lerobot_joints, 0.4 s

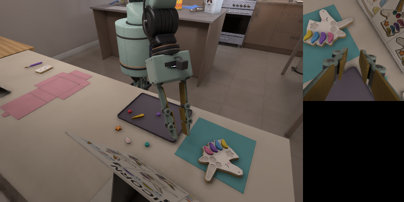R joints 51 47 123 -19 -22 8, 572 -596 83, 42 -32 -85, -62 -78 -1, 31. Torso joints 223. Camera 677 -951 486, -40 67 -62, 86 51 0
{"j1.pos": 50.6, "j2.pos": 46.6, "j3.pos": 123.1, "j4.pos": -18.7, "j5.pos": -21.7, "j6.pos": 7.6, "grip.pos": 18, "t1.pos": 223.5}

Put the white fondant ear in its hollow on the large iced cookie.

{"j1.pos": 48.4, "j2.pos": 46.4, "j3.pos": 124.5, "j4.pos": 11.8, "j5.pos": -22.8, "j6.pos": -4.2, "grip.pos": 18, "t1.pos": 223.5}
